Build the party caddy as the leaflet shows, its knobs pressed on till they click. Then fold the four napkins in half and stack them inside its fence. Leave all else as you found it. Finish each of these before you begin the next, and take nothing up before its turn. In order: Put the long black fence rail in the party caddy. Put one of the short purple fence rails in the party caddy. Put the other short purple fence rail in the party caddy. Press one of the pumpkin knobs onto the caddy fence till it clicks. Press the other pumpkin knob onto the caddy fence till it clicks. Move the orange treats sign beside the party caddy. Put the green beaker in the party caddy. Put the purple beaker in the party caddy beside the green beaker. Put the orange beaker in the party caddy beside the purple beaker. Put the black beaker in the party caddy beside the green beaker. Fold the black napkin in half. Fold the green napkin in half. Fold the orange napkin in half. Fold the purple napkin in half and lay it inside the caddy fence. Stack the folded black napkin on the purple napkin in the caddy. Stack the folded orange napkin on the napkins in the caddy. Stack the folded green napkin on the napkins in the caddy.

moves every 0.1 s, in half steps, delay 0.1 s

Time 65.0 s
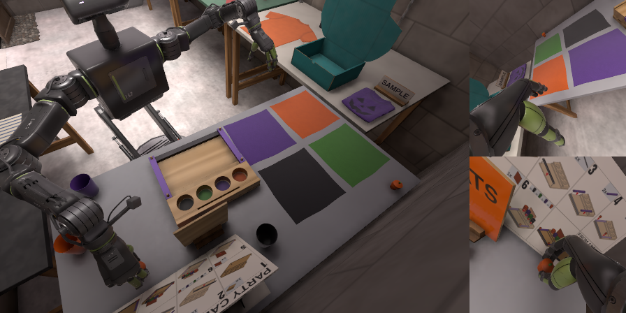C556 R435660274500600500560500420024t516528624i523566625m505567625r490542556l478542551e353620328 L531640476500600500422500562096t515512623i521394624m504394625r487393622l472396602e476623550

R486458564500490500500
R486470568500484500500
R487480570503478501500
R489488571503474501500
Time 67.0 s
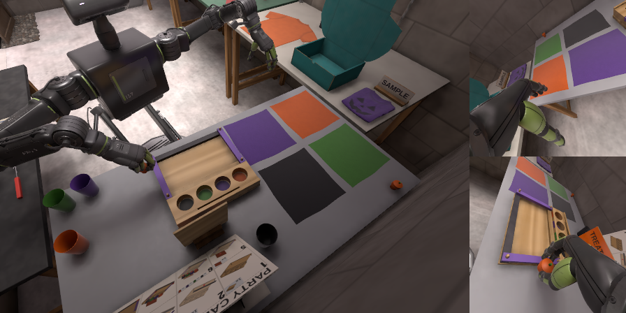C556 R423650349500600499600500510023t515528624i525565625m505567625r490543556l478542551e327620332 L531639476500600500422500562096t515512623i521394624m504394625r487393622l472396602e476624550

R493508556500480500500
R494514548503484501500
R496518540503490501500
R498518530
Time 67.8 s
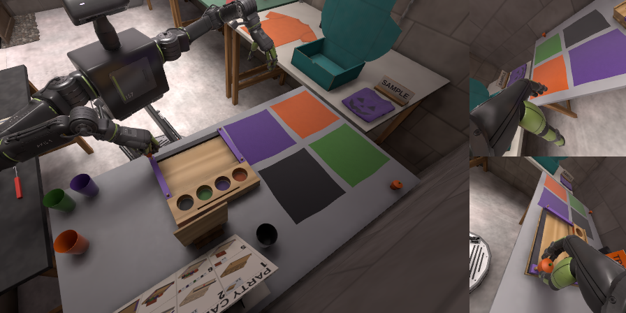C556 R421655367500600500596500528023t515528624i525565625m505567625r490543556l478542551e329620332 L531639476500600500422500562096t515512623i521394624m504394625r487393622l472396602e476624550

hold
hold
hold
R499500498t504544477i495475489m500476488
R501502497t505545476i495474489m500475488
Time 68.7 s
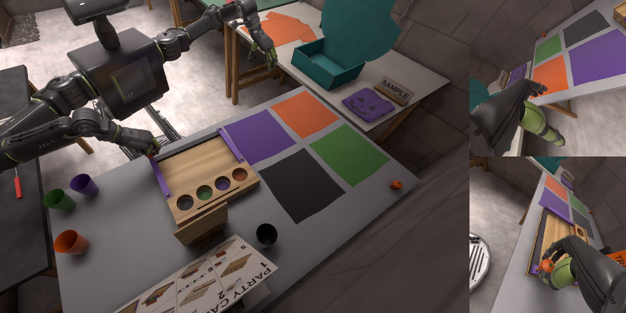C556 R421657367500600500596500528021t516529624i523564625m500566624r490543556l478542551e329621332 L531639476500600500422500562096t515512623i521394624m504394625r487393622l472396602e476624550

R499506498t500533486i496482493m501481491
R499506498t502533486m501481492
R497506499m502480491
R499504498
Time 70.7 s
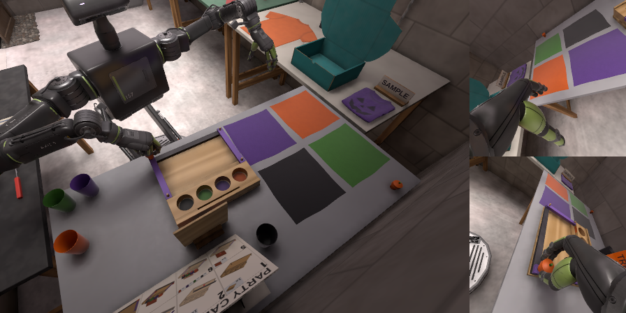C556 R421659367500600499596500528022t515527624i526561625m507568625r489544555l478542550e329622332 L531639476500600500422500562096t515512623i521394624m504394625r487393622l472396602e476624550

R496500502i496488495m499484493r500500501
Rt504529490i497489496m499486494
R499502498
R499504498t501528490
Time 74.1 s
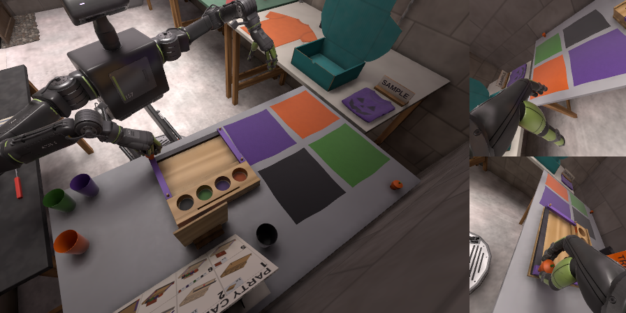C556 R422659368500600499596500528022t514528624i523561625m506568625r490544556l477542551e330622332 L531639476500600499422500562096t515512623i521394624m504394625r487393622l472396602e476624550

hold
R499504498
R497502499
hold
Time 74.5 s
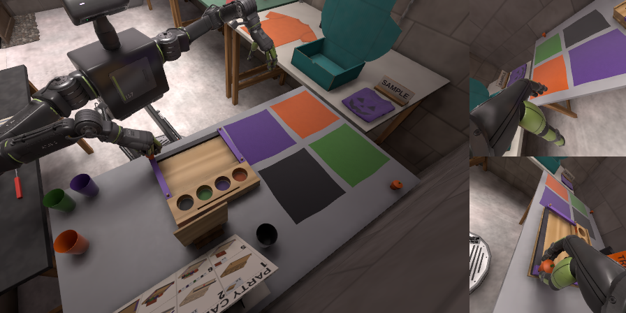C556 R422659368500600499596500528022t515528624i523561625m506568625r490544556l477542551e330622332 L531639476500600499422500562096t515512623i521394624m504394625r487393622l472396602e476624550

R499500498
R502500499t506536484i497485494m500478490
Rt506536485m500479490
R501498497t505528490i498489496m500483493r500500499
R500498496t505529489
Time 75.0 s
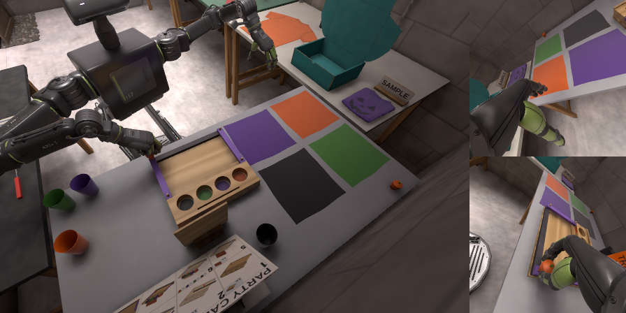C556 R422659368500600499596500528022t515527624i523561625m507568625r490544556l477542551e330622331 L531639476500600500422500562096t515512623i521394624m504394625r487393622l472396602e476624550

R501502497t504527491i498490497m499485494
R501504497
R499506498t503527490i498489496m500484494
R499508498t503531488i498487495m500482493
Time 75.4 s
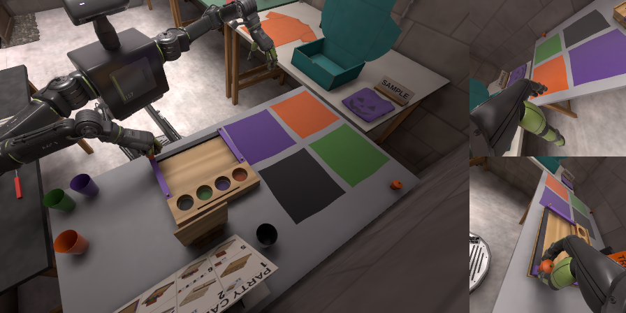C556 R422659368500600500596500528023t517527624i523562625m506567625r490543555l477542551e330622331 L531639476500600499422500562096t515512623i521394624m504394625r487393622l472396602e476624550

R497506499t503534486i498485494m500480492
R496504497t503537484i497484494m499480491
R494502497
hold
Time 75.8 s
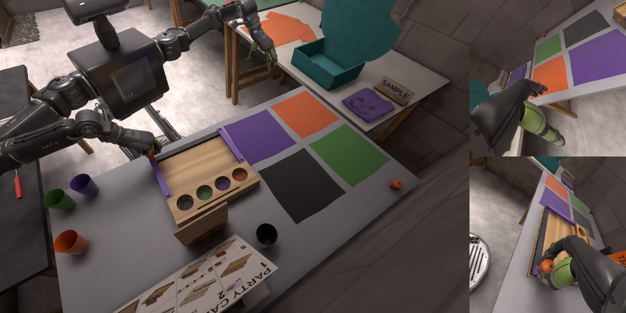C556 R422659367500600499596500528022t517527624i523562625m507567625r490543555l477542551e330622332 L531639476500600499422500562096t515512623i521394624m504394625r487393622l472396602e476624550

R496502500
R496500500
R496502500
R498504501t503536484i498485494
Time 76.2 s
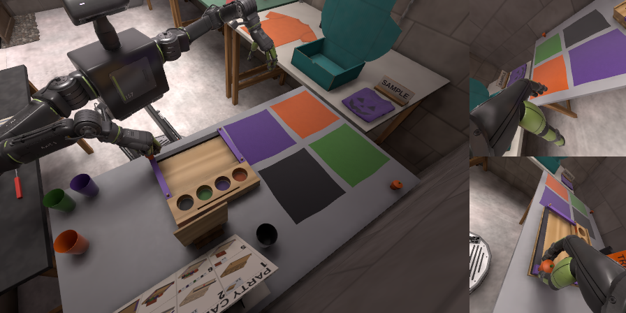C556 R421659367500600499596500528022t516527624i522562625m506567624r490543555l477542551e329622332 L531639476500600500422500562096t515512623i521394624m504394625r487393622l472396602e476624550

R500506500t502528489i499489496m500484493
R501506497t502531488i499488496m500482493
Rt503534486i498486495m499481492
R499502503t503537484i498485494m499480491
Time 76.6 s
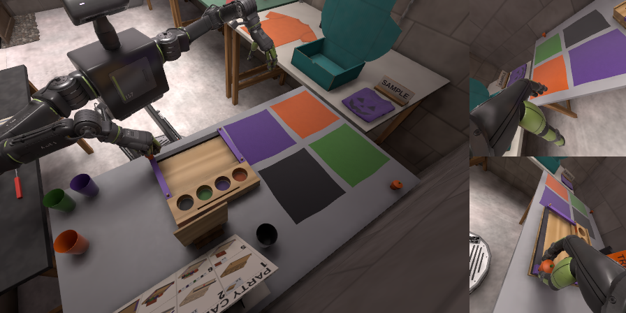C556 R421659368500600499596500528022t516527624i523562624m507567624r490543555l477542551e329622332 L531639476500600499422500562096t515512623i521394624m504394625r487393622l472396602e476624550

hold
R499502503
R501498502t503532487i497488496m498482493
R502498499t502526491i497492497m498485494
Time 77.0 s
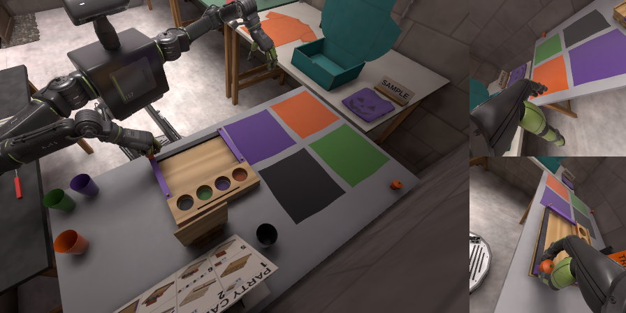C556 R421659368500600500596500528022t515527624i524561624m508567624r490543555l477542551e329622332 L531639476500600500422500562096t515512623i521394624m504394625r487393622l472396602e476624550

R501502497
R499506498
R499506498t502528490m499484493
R501506497t502526491m499484494
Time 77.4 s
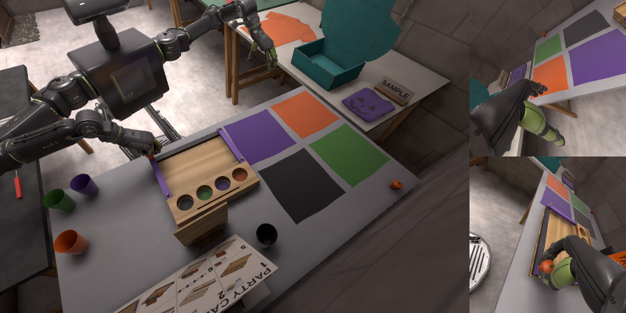C556 R421660368500600500596500528023t515527624i523562624m507568625r490543555l477542551e330622332 L531639476500600499422500562096t515512623i521394624m504394625r487393622l472396602e476624550

R499508498
R499512498
R499514498
R499514498t502528490m500484493
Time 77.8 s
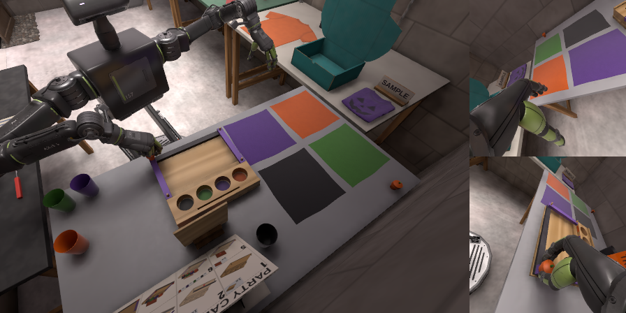C556 R421662368500600500596500528022t515527624i523562624m506567625r490543555l477542551e329623332 L531639476500600499422500562096t515512623i521394624m504394625r487393622l472396602e476624550

R499516498t502531488i498489496m500482492
R499518498t503535486i498487496m499481492
Rt503537484m499480492
R498520496t504538483i498485494m499482493
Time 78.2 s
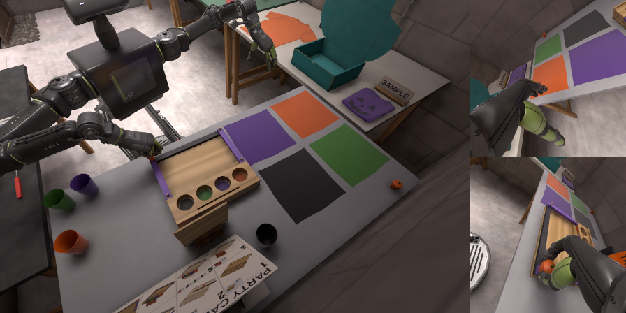C556 R421662368501600499596500528022t515527624i523561624m506567624r490543555l477542551e329623332 L530639476500600499422500562096t515512623i521394624m504394625r487393622l472396602e476624550

R498522496
R498522496500502504500t504537484
R496522497
R496522497500500504500
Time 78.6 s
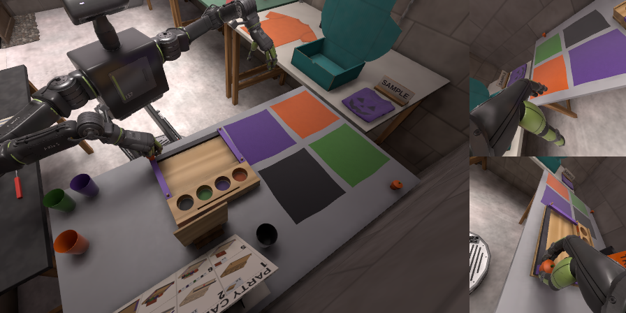C556 R421662368501600499596500527021t515527624i523561624m505567624r490543555l477542551e329623332 L530639477500600499422500562096t515512623i521394624m504394625r487393622l472396602e476624550

R502500495500500500500
hold
R501504497
hold
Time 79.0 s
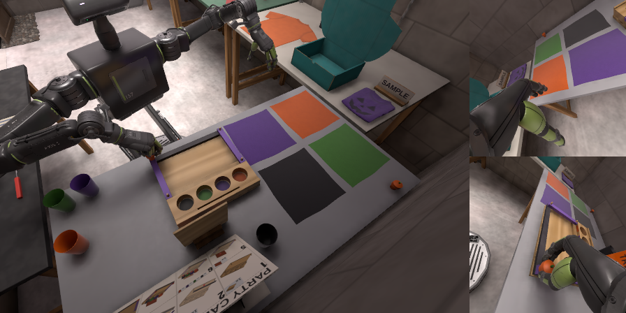C556 R421662368500600498596500527022t516527624i523561624m505567624r490543555l477542551e330623332 L531639476500600500422500562096t515512623i521394624m504394625r487393622l472396602e476624550

hold
R501506497
R501512497
R501518497
R501522497
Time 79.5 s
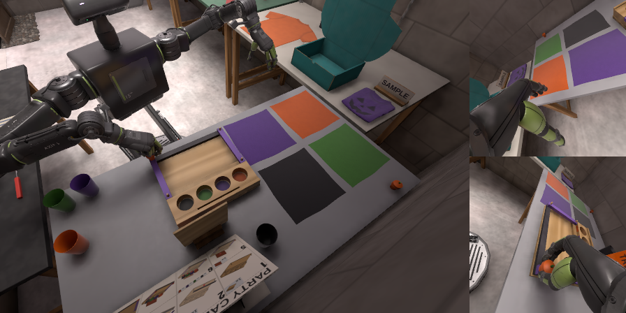C556 R421662368501600498596500527021t516527624i523561624m505567624r490543555l477542551e330623332 L530639476500600499422500562096t515512623i521394624m504394625r487393622l472396602e476624550

R501526497
R500530496
R500530496
R500532496
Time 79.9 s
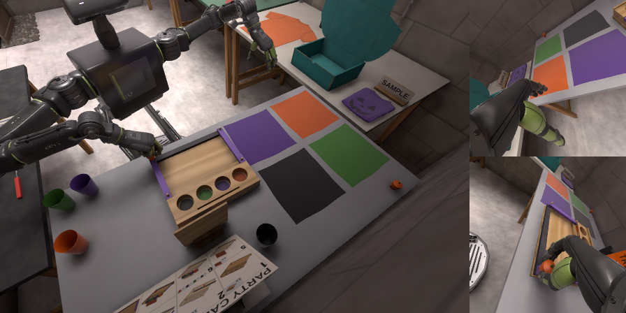C556 R421663369501600498596499527021t516527624i523560624m505566623r490543555l477542551e329624332 L530639477500600499422500562096t515512623i521394624m504394625r487393622l472396602e476624550

hold
R499532494
hold
R499532494
hold
R499534494
hold
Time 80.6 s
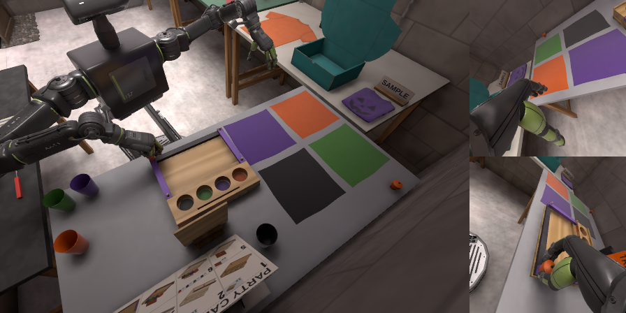C556 R422663369502600498596499527021t517526624i523559623m505565623r490543555l477542551e329624332 L530639477500600499422500562096t515512623i521394624m504394625r487393622l472396602e476624550

hold
R499524494t502537484m500483495
Rt498527488i500494499m500485496
Rt498526488m500485495
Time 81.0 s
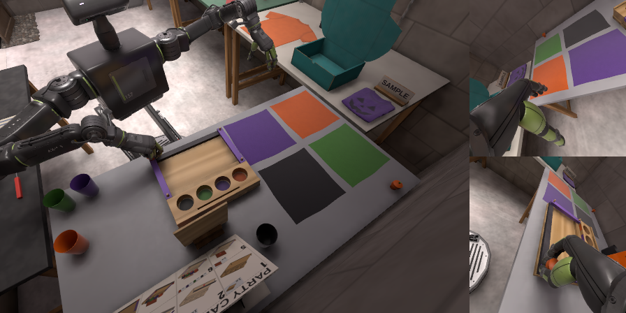C556 R421666369501600498596500528004t521538621i521552621m506561622r490543555l477542551e329625332 L530639476500600499422500562096t515512623i521394624m504394625r487393622l472396602e476624550

Rt497522491i500496499m500488497
R502504495t496518493i500501500m499491497
R502500495t495515494i500502501m499492498
R502500495t495513495i500503501m499493498
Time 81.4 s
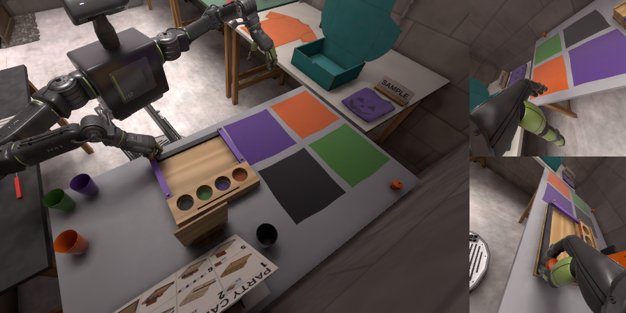C556 R421666369501600498596499527005t520536622i522552621m506561622r490543555l477542551e329625332 L530639476500600499422500562096t515512623i521394624m504394625r487393622l472396602e476624550

R502498495t495511496
R502496495t494510497
Rt494509497i500502501
R502496495
Rt494509497m500493498
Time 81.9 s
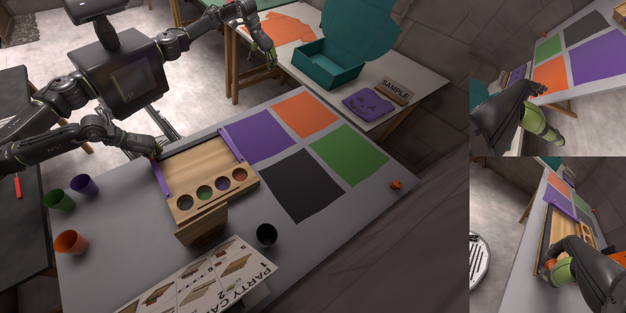C556 R421666369501600498596500527008t520535623i522554623m506562623r490543555l477542551e329625332 L531639476500600499422500562096t515512623i521394624m504394625r487393622l472396602e476624550

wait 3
Rt497505498m500496499
R502498495t499501500m500499500
Rt500498500i500502500m500502500
Rt500497500i500504500m500504500
Rt498492500i500511501m500509500r500499501l500499501
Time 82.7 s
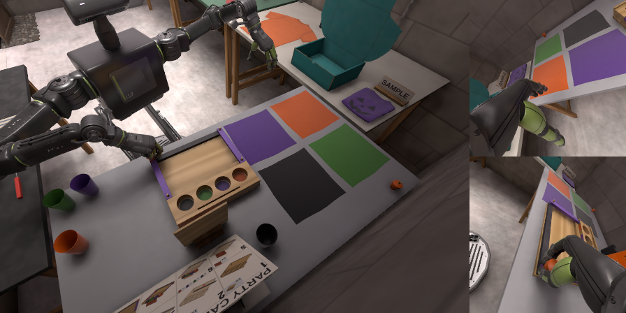C556 R421666369500600498596500527011t520533623i522555623m506562623r490543555l477542551e329625332 L531639476500600499422500562096t515512623i521394624m504394625r487393622l472396602e476624550

Rt496481500i501519502m500516501r501497503l501498505
Rt495480501i501518502m500513502r500499504l501499503
Rt497495501i501506501m500502502r500500506l501498505
R499496498t498494501i500509501m500505501r500499506l500500503
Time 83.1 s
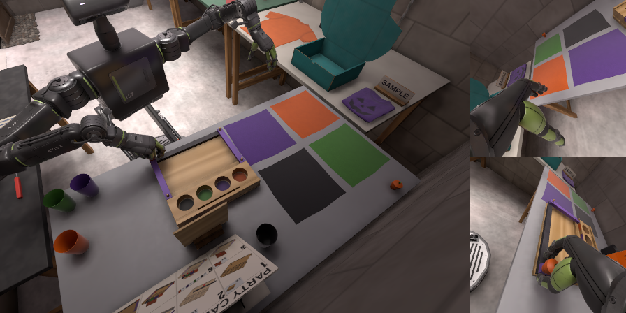C556 R422666368500600498596500527043t517517624i523573625m506577624r490541558l478540554e329625332 L531639476500600500422500562096t515512623i521394624m504394625r487393622l472396602e476624550

R499492498t499498500i500507500r500500504
R499482498m500506500r500500502l501500502
R499474498r500500502
R500464496502502499500t500499500
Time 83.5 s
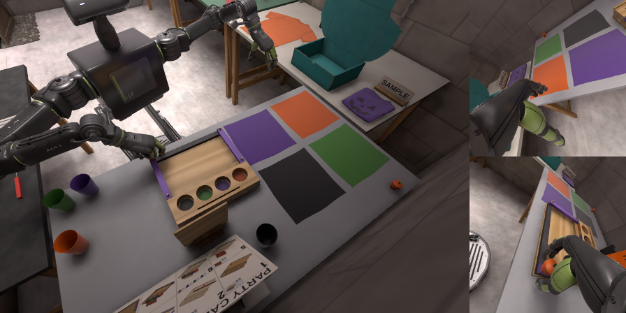C556 R421664368500600498596500527054t515512624i523581625m506581625r490541564l478540557e329624332 L531639476500600500422500562096t515512623i521394624m504394625r487393622l472396602e476624550

R499456489l500500501
R495452482500508500500r500499501l500499501
R489450474500512500500
R482450464503518501500
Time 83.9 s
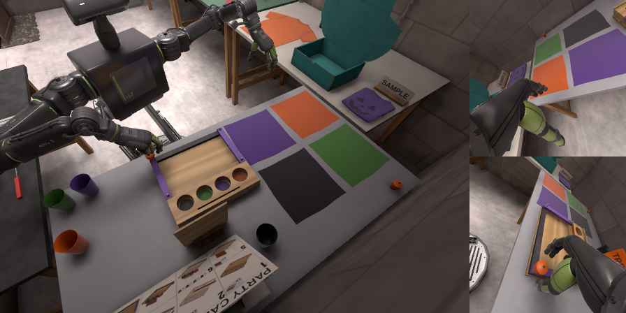C556 R421655366501600499597500525056t515511624i523582625m506582625r490541565l479539559e329621332 L531639476500600500422500562096t515512623i521394624m504394625r487393622l472396602e476624550

R477450456503522501500
R478456457501522502500
R482464460500518500500
R487474471500514500500
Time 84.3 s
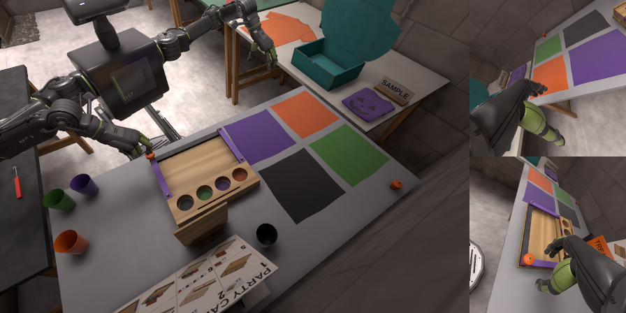C556 R417645358500600500599500510056t515511624i523582625m506582625r490540566l478539559e324619334 L531639476500600500422500562096t515512623i521394624m504394625r487393622l472396602e476624550

R490484480500510500500
R495492491
hold
hold
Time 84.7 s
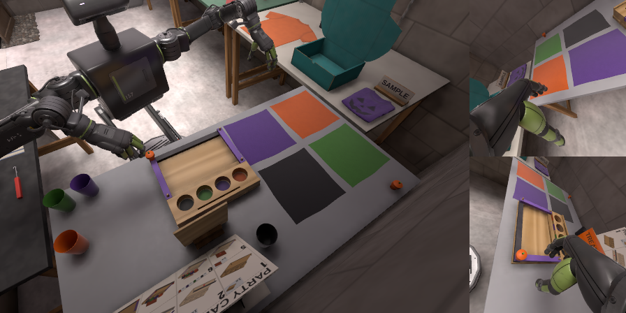C556 R415641354500600500600500503056t515511624i523582625m506582625r490540566l479539559e322619335 L531639476500600500422500562096t515512623i521394624m504394625r487393622l472396602e476624550

R499500498
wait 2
Li501500500r500505501
Lm501500500r500528499l501515506
Li502500500m502500500r501560478l505546502
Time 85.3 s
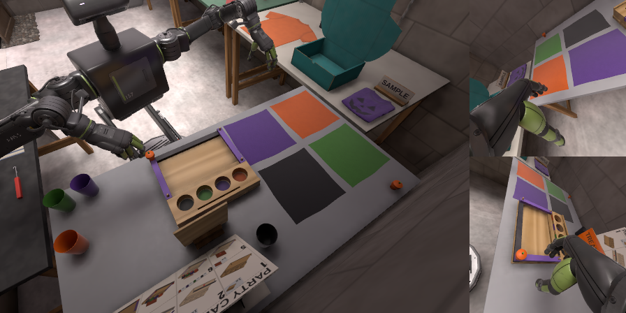C556 R415641354500600500600500503056t515511624i523582625m506582625r490540566l479539559e322619335 L531639476500600500422500562096t515512623i522395624m504394625r488396622l472396602e476624550

Lr502559452l507563477
Lr504534448l506547454
Ll503519458
Ll500500480
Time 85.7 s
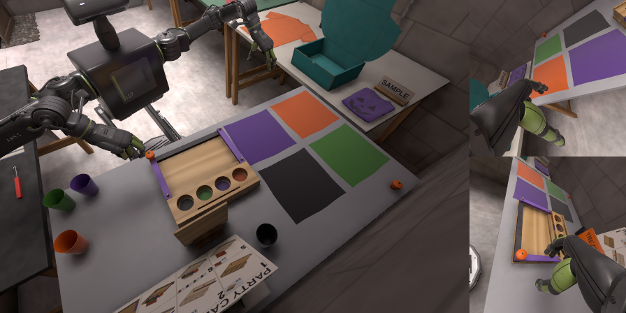C556 R415641354500600500600500503056t515511624i523582625m506582625r490540566l479539559e322619335 L531639476500600500422500562096t515512623i523394624m506394625r490460573l479463573e476624550

Lr500499497l501500496
Lr500500499l501500498 B500501499
Lr500500499 B501507493
Ll500499497 B503515483
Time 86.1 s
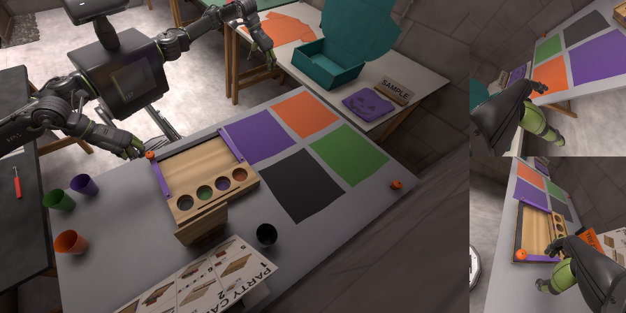C556 R415641354500600500600500503056t515511624i523582625m506582625r490540566l479539559e322619335 L531639476500600500422500562096t515512623i523394624m506394625r490460567l479462562e476624550

Ll500500499 B505525472
Ll500500499 B506533463
B508541454
B510548447
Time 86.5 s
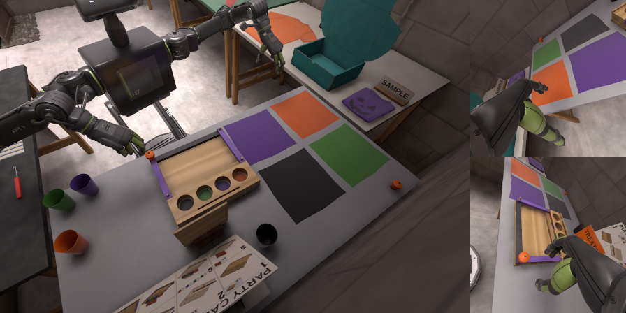C556 R415641358500600500600500494056t515511624i523582625m506582625r490540566l479539559e321619345 L542639469500600500428500569096t515512623i523394624m506394625r490460566l479461560e491624548

B512554440
B513558435
B515561430
B515564428
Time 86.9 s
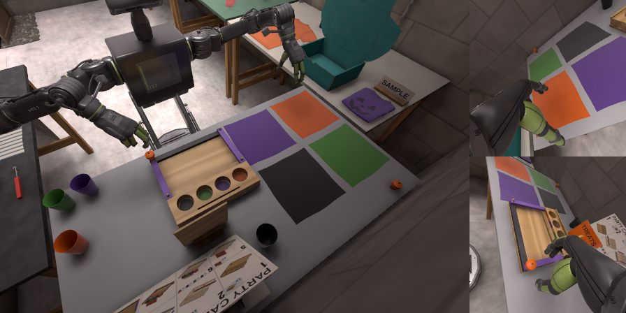C556 R417641367500600500597500475056t515511624i523582625m506582625r490540566l479539559e322619370 L562639453500600500442500581096t515512623i523394624m506394625r490460566l479461560e525624540

B515565426
B515565426
B515564428
B514562431
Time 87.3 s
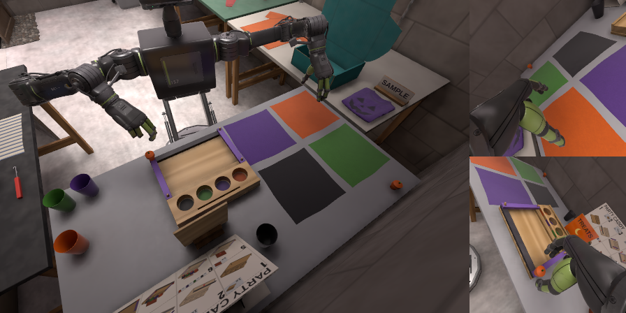C556 R422641376500600500589500455056t515511624i523582625m506582625r490540566l479539559e330619400 L582639428500600500461500592096t515512623i523394624m506394625r490460566l479461560e565624521

B513558435
B512552441
B511546448
B509539455
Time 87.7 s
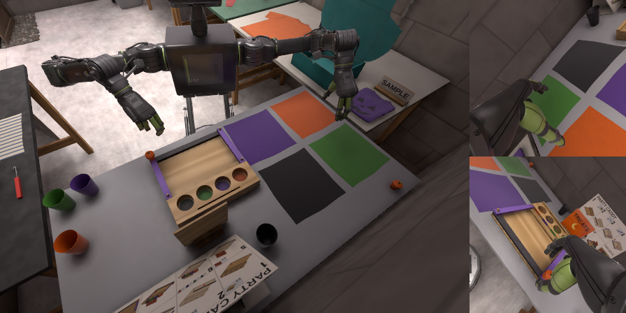C556 R428641383500600500579500439056t515511624i523582625m506582625r490540566l479539559e342619425 L595640403499600500479500598096t515512623i523394624m506394625r490460566l479461560e597624498

B506532464
B504524473
B502515484
B501506493
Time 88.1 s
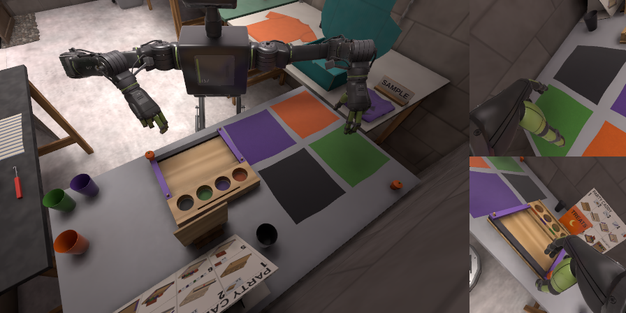C556 R431641386500600500572500431056t515511624i523582625m506582625r490540566l479539559e351619438 L600640389499600500489500599096t515512623i523394624m506394625r490460566l479461560e613624481

hold
hold
hold
hold
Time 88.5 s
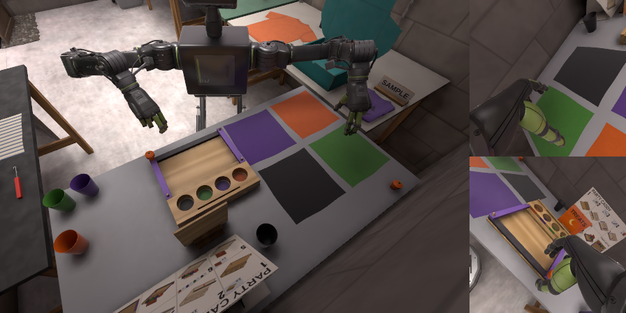C556 R431641386500600500572500430056t515511624i523582625m506582625r490540566l479539559e352619440 L599639389500600500490500600096t515512623i523394624m506394625r490460566l479461560e615624479

L504500498500498500500t500495501i501508501m500506500
L506500495500494500500t500488501i501515501m500512500
R497500499 L511500490498488501500t500488501i500514501m500512500
L515502485498484501500t500487500i500511500m500512500
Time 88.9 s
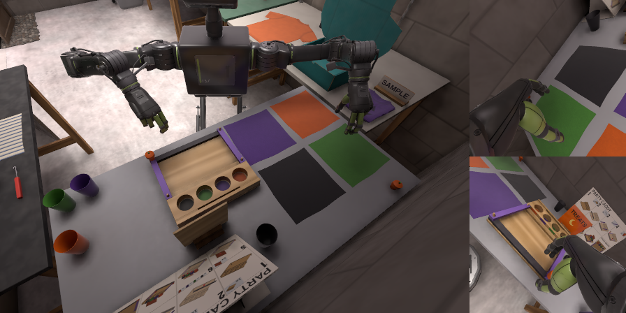C556 R431641386500600500572500431056t515511624i523582625m506582625r490540566l479539559e353619439 L601640388499600500487500599084t515504624i524406626m506402625r490460566l479461560e615624479

L522504482497480499500t500488500i500511500m500512500
L526506480497476499500t500487500i500511500m500512500
L529506478497474499500t500498500i500499500m500504500
L531506477497472499500t500486499i499505499m500506499r500500499l500499499
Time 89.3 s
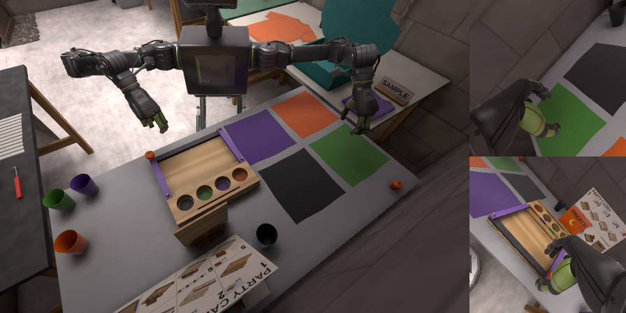C556 R431641386500600500572500431056t515511624i523582625m506582625r490540566l479539559e352619440 L606641384499600498471502596056t515489624i524419626m506417625r490460566l479461560e615624477

L531506477496472500500t500497500i500503500m500505500r500499500l500499500
L531506477496472500500t500496500r500500501
L531506477497470499500t501488498i500507499m500507499r500500499l501500499
L531506477497470499500t502471493i499515497m500514496r500500497l501500497
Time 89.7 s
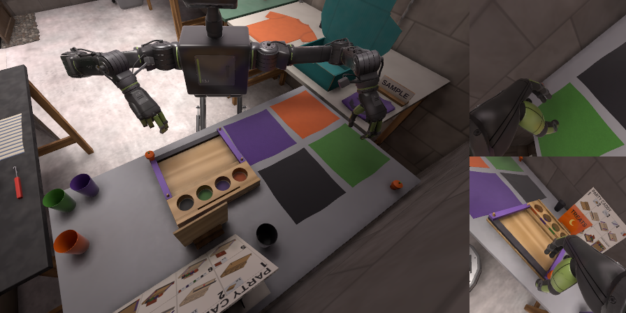C556 R431641386500600500572500431056t515511624i523582625m506582625r490540566l478539559e352619440 L613643379500600495452504588047t515484624i524422626m506422625r490460566l478460560e615624474

L533504476497472499500t500502500i500499500m500499500r500501500l500501500
L532504474497472499500r500500501
L530506475496472500500t499518503r500500502l500500502
L529506478496472500500
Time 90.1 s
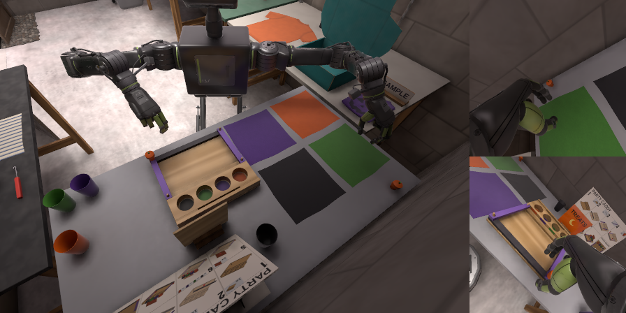C556 R431641386500600500572500431056t515511624i523582625m506582625r490540566l479539559e352619440 L620644374501600493434506575041t515480624i524424625m506424625r490460566l478461559e615624468

L529506478497472499500
L531506477497470499500
L531506477497472499500
L531506477497472499500
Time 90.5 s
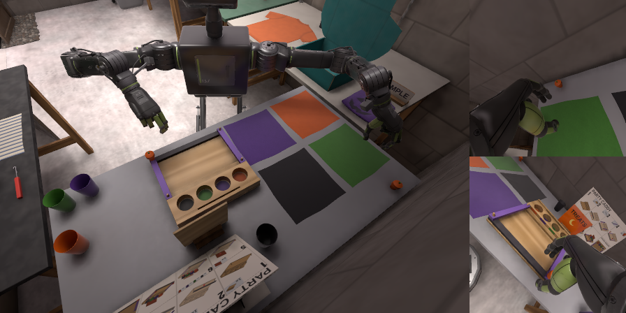C556 R431641386500600500572500431056t515511624i523582625m506582625r490540566l479539559e352619440 L627646369503600491419507559046t515484624i524422625m506422625r490460566l479461560e615625461

L531506477497472499500
L531506477496472500500
L531506477496472500500
L531506477497470499500
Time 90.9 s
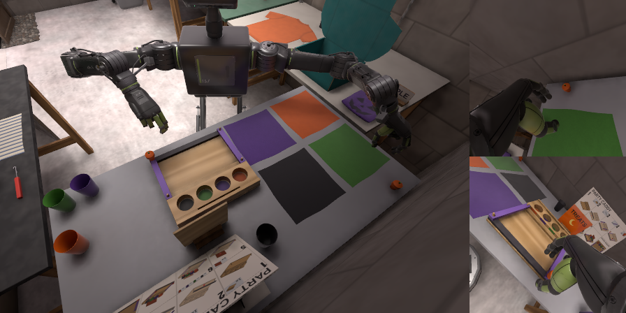C556 R431641386500600500572500431056t515511624i523582625m506582625r490540566l479539559e352619440 L634648364504599489409508541046t515484624i524422625m506422625r490460566l479461560e613626453

L528506476497472499500
L526506477497476499500
L525508478497480499500e489496465
L524510476497484499500
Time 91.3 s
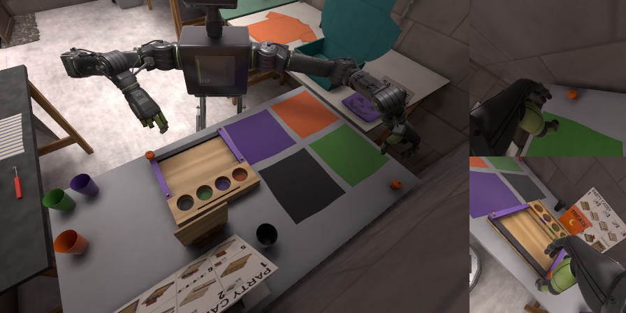C556 R431641386500600500572500431056t515511624i523582625m506582625r490540566l479539559e352619440 L641650359506599489403509522046t515484624i524422625m506422625r490460566l479461560e611627444

L520514478498488501500
L516518478500494500500
L513518477
L513520477
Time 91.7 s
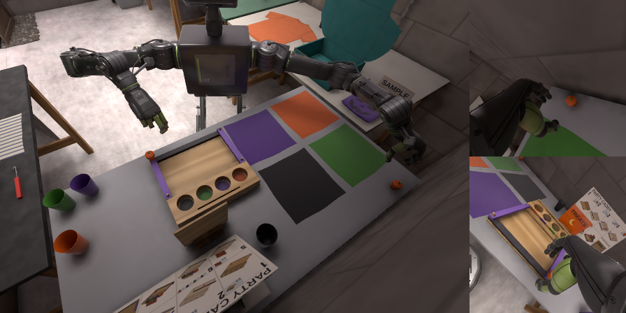C556 R431641386500600500572500431056t515511624i523582625m506582625r490540566l479539559e352618440 L646653353507599488401508515046t515484624i524422625m506422625r490460566l479461560e608627438

L513522477
L513522477
L514518479
L512516480
